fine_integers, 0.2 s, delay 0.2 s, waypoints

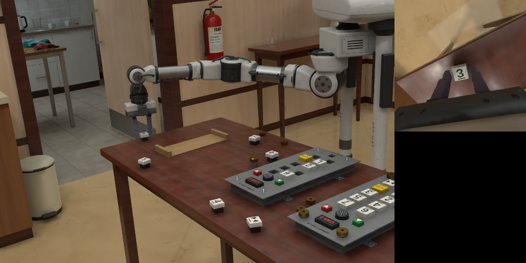R 911 -141 33, -1 0 -100, -96 -27 1, 40. Base. Camera 781 1646 585, -4 -95 -30, -99 7 -8
91143,-14077,3306,24974,-18992,-110,3997,0,0,0

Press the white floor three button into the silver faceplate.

91139,-14091,4057,25099,-18804,-49,2304,-33,-44,2
